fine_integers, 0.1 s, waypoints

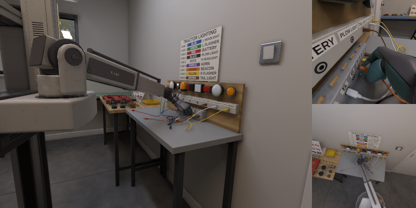R 739 412 818, 62 14 -78, 22 -98 0, 0, tips 16 37 120, 16 63 122, 7 33 80, -8 30 72, -17 30 62. Base. Camera 258 -610 1074, 21 96 -17, 98 -21 2
73919,41231,81835,-28772,-3236,-10248,0,1552,3730,11992,1568,6318,12236,661,3315,8006,-816,3003,7205,-1691,3017,6241,0,0,0

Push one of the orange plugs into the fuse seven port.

73046,40933,82063,-28725,-3417,-10302,6,1665,3599,11882,1568,6503,12237,662,3318,8021,-819,3007,7193,-1635,3039,6251,-22,-44,-3
